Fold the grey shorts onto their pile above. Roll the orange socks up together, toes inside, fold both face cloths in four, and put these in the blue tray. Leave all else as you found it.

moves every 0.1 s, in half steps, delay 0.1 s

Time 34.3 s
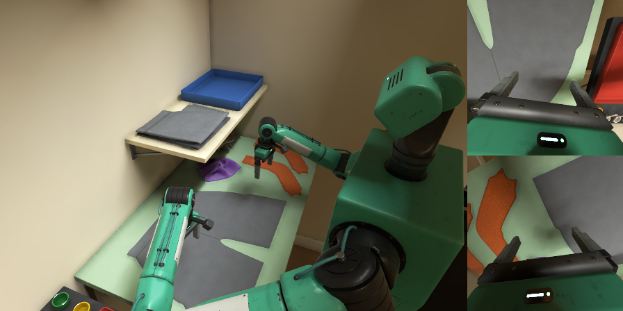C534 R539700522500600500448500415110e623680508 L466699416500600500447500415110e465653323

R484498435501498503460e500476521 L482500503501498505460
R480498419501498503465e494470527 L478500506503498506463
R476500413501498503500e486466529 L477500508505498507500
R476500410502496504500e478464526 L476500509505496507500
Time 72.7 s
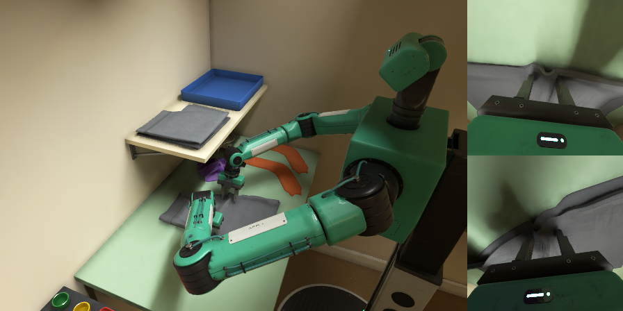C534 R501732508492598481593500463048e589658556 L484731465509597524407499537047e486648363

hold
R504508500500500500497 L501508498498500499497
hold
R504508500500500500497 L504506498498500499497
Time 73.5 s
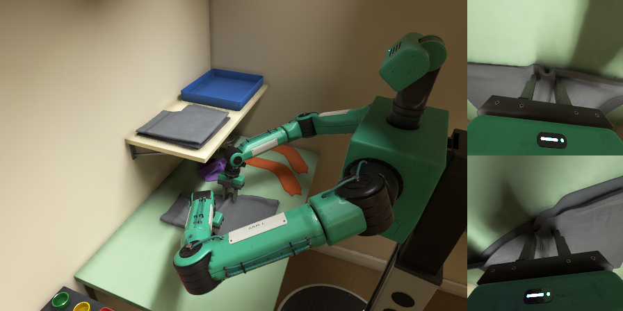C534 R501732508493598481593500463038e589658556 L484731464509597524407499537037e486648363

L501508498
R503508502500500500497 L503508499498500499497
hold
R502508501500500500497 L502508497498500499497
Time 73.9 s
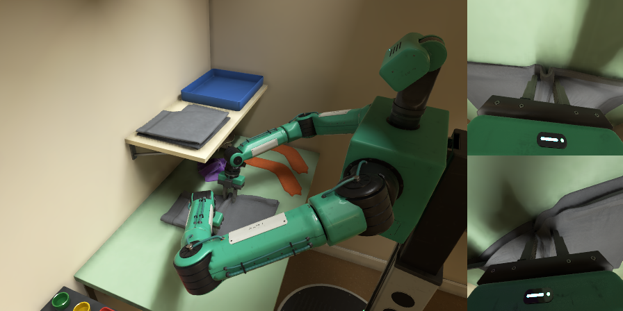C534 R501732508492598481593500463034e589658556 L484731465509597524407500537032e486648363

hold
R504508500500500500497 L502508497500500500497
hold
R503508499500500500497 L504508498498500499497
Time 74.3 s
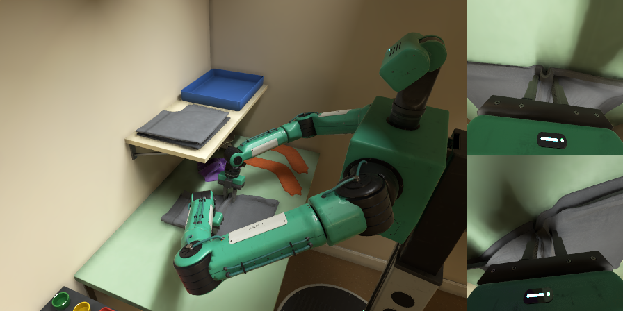C534 R501732508492598481593500463029e589658556 L484731464509596525407500537028e486648363

hold
R502508501500500500497 L501508498498500499497
hold
R502508501500500500497 L504508498500500500497
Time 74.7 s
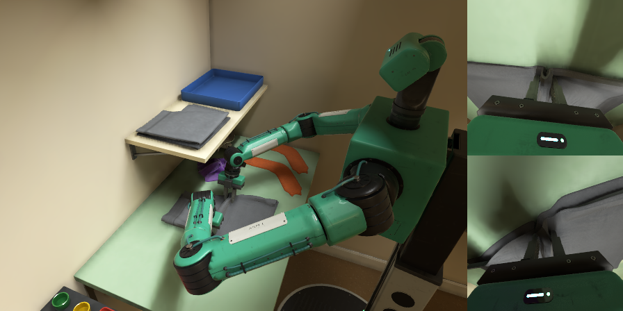C534 R501732508492598481593500463025e589658556 L484731465510597524407500537024e486648363

hold
R504508500501500498497 L502508497497500501497
hold
R502508501500500500497 L504508498498500499497
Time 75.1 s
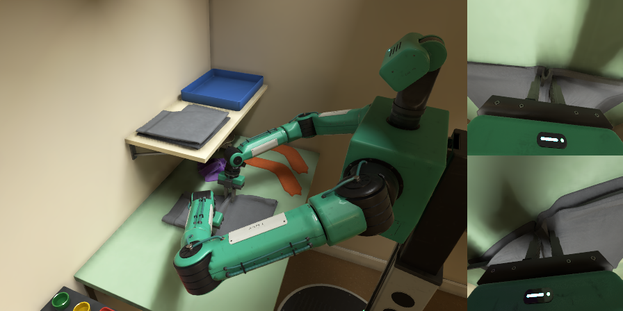C534 R501732508493598481593500464020e589658556 L484731465509597524407500537020e486648363

hold
R504508500500500500497
L502508497500500500497
R504508500500502500497
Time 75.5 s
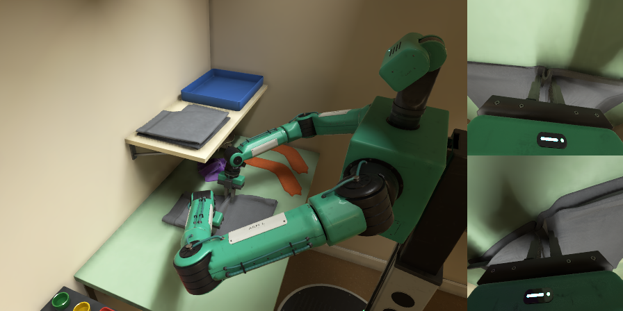C534 R501732508492598481593500464016e589658556 L484731465509597524407500537017e486648363

hold
hold
R502508501501500498497
hold
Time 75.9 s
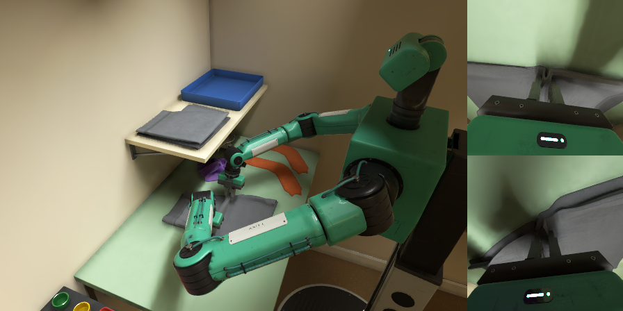C534 R501732508492598481593500463014e589658556 L484731465509596525407500537017e486648363

hold
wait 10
R503508499500500500493 L502508497498500499491
R503508499500500500493 L502508497498500499491
R503508502500500500495 L502508497497500501495
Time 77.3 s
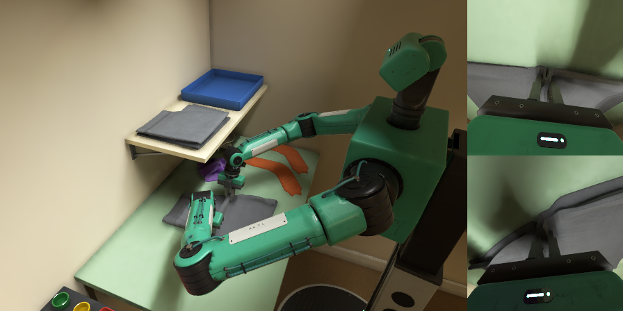C534 R501732508492598481593500463010e589658556 L484731465509596525407500536011e486648363

R504506500500500500495 L502508497499500502495
R504502500501500503495 L505502496501500503495e497494501
R505494499502500508500e507492511 L507494495502500508495
R511482497505500515500 L510484494504500514500
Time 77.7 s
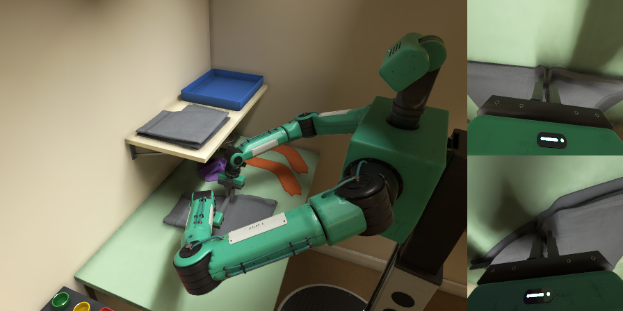C534 R501732508492598481593501463009e589658556 L484731465508597525407499536008e486647363

R514468496508500518500 L513472494506500517500
R515460495508500518500 L516462493508500518500
R516458493508500518500 L516458493507500520500
R516456493508500518500 L516456493507500520500
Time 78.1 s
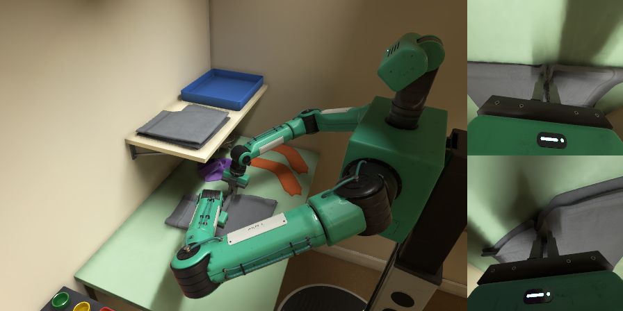C534 R503727507480597486592514464009e594656561 L486726464498596529408487536008e486645359

R517452494508500518500 L517452494508500518500
R517448494506500517500 L517448494508500518500
R519448495506500517500 L520448493506500517500
R520450493505500515500 L520450493505500515500
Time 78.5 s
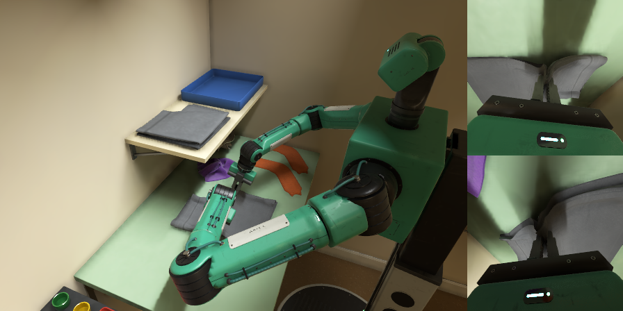C534 R507717506467594491589528465009e599653566 L489716462484593534411472535008e486643354

R518450492505500515500 L517450494505500515500
R517448494 L517448494503500511500
R519448495501500505500 L519448495501500505500
R519448495 L518448497502500504500e494476499
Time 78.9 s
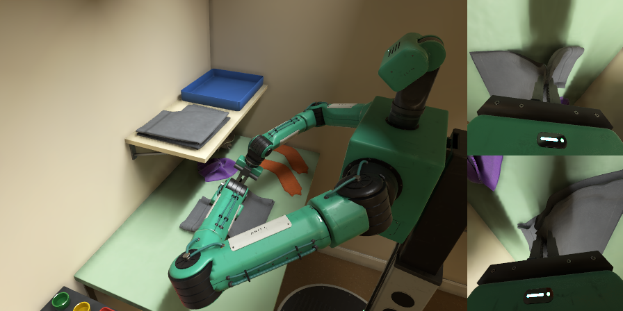C534 R510706505458591495586538466009e603650569 L493705461475590537414462534008e486640351

R518448497501500503500 L518448497
R518448497502500504500 L518446497501500503500
R518448497 L518448497501500503500
R515446497501500503500 L517448498500500504500
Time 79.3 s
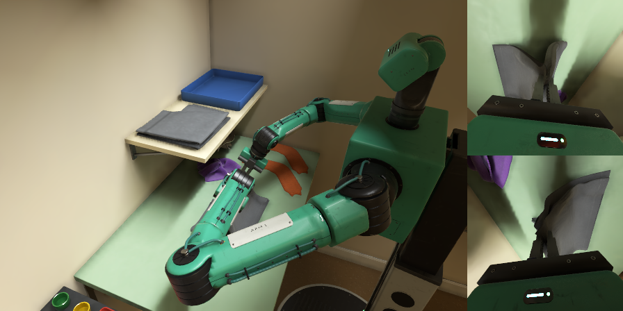C534 R514695504456590495585540466009e605646572 L496694460474589538414460533008e485635350

R515446497501500503500e501474510 L516448500500500504500
R514446499e499472509 L515446502
R516446500e501472510 L514446499502500501500
R514446499e499472509 L514446499
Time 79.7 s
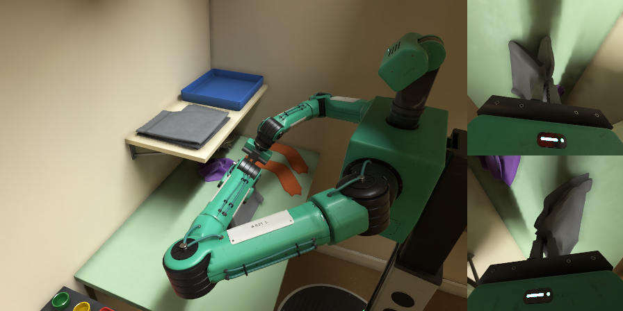C534 R517684504455589496585542466009e605641574 L500683460472588538415458533008e484631351

R514446499 L514446499
R512446500 L512444503
R512446503 L512446503
R512446503 L512446503
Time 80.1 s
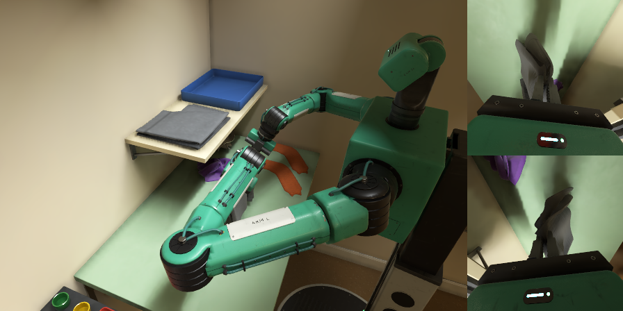C534 R519673504455589496585542466009e605635575 L502672460472588539415458533008e483626353

R512448503 L510448503
R508458502 L508458502
R506472501 L506472501
R504486500 L504486500
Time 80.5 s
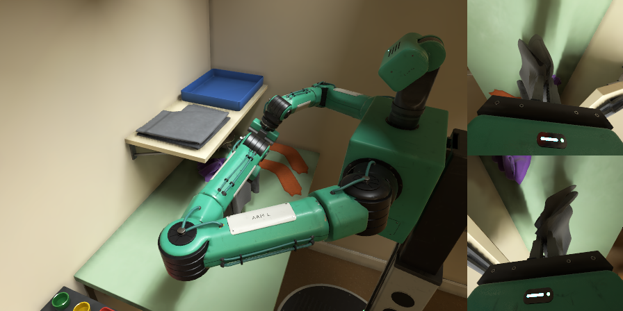C534 R521663504455589496585541466009e605630577 L504662461472588539415458533008e482622355

R503494499
R503498499501500503500
L503498499
hold
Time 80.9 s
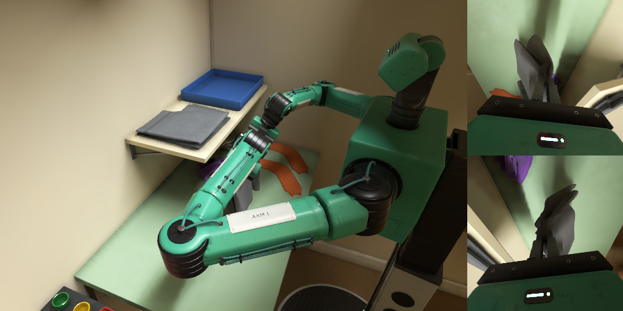C534 R521661505454589496584542467009e605629577 L504660461472588539415458533008e481621355

hold
hold
hold
hold
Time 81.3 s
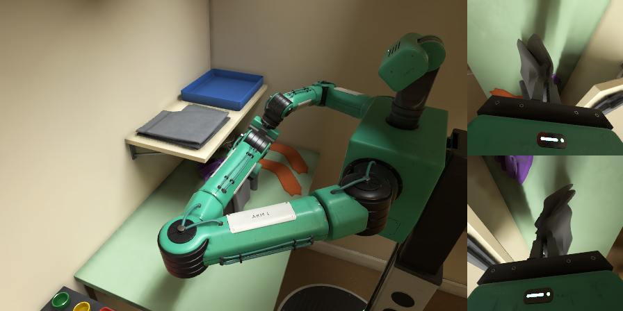C534 R521661505454589496584542467009e605629577 L504661461472588539415458533008e481621355

hold
hold
hold
hold
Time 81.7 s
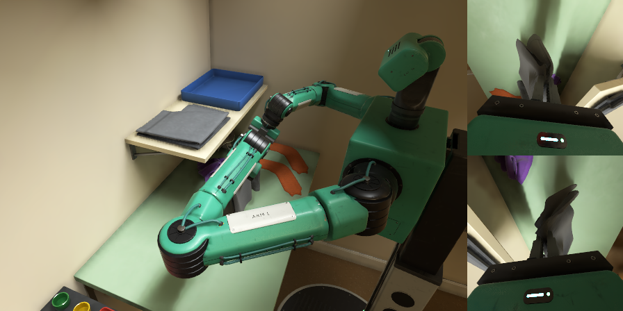C534 R521661505454589496584542467009e605629577 L504661461472588539415458533008e481621355

hold
hold
hold
hold
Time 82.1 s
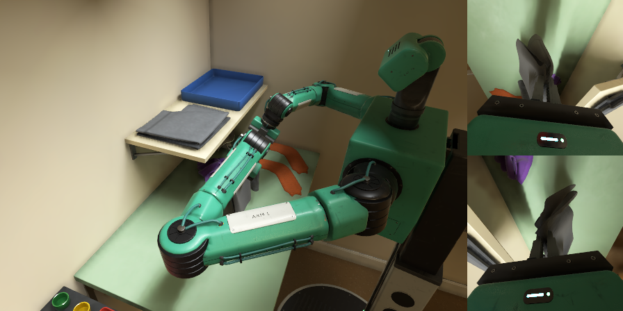C534 R521661505454589496584542467009e605629577 L504661461472588539415458533008e481621355

hold
hold
hold
hold
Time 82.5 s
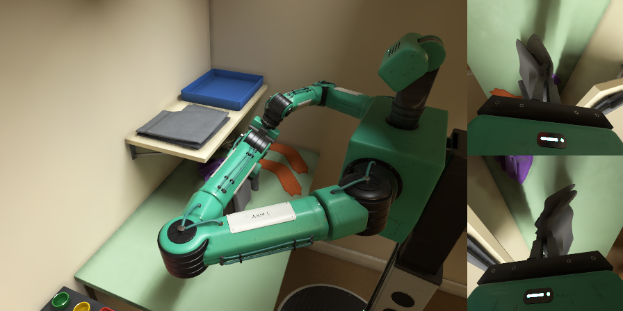C534 R521661505454589496584542467009e605629577 L504661461472588539415458533008e481621355

hold
hold
hold
hold
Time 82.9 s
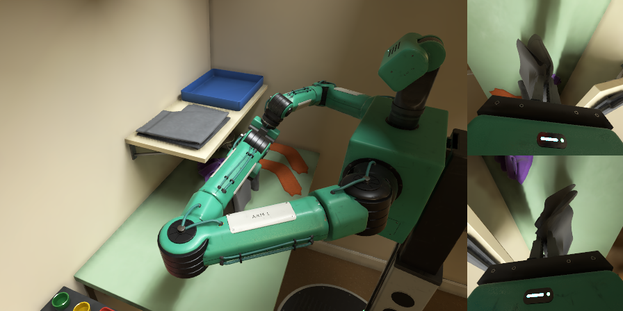C534 R521661505454589496584542467009e605629577 L504661461472588539415458533008e481621355

hold
hold
hold
hold
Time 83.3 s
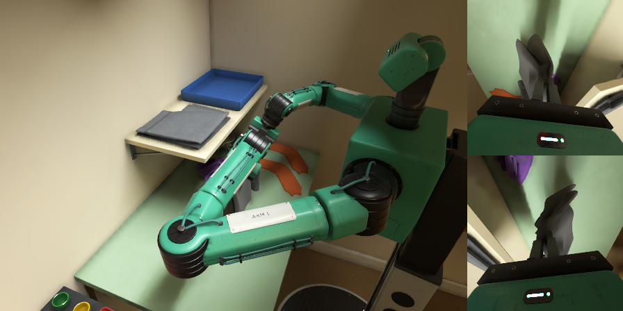C534 R521661505454589496584542467009e605629577 L504661461472588539415458533008e481621355

hold
hold
L503496499
R501494498 L503492499e499486502
R503484499e498484499 L503486499e500480500
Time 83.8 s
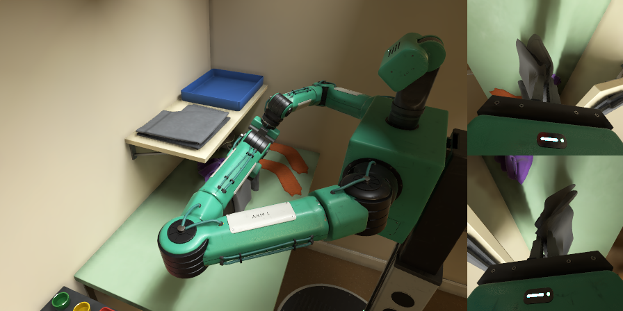C534 R521661505454589496584542467009e605629577 L504660461472588539415458533008e481621355

R503474499e500472500 L503476499e500476500
R503464499e500466500 L503464499e500470500
R503456499e498462499 L503456499e499462502
R503446499e498456499 L503446499e499456502
